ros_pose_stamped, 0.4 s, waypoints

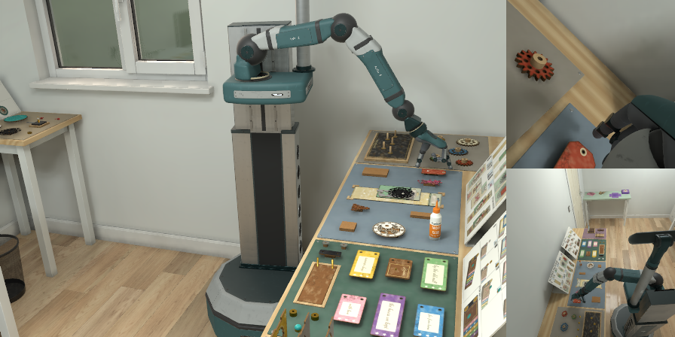R 114 660 37, -1 1 -100, 12 99 1, 68, tips 15 -10 124, 15 103 125, 6 43 75. Base. Camera 2049 464 807, -90 -22 -37, -21 97 -6
pose: {position: {x: 0.1137, y: 0.6598, z: 0.0367}, orientation: {x: -0.059, y: -0.998, z: -0.004, w: 0.005}}
gripper: {position: 0.0678}
thumb: {thumb_x: 0.0152, thumb_y: -0.0097, thumb_z: 0.1237}
index: {index_x: 0.0154, index_y: 0.1027, index_z: 0.1247}
middle: {middle_x: 0.0063, middle_y: 0.0434, middle_z: 0.0746}
base: {forward: 0.0000, left: 0.0000, turn_left: 0.000}

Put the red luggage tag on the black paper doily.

pose: {position: {x: 0.1140, y: 0.6601, z: 0.0184}, orientation: {x: -0.059, y: -0.998, z: -0.006, w: 0.005}}
gripper: {position: 0.0673}
thumb: {thumb_x: 0.0152, thumb_y: -0.0091, thumb_z: 0.1235}
index: {index_x: 0.0154, index_y: 0.1032, index_z: 0.1240}
middle: {middle_x: 0.0063, middle_y: 0.0435, middle_z: 0.0747}
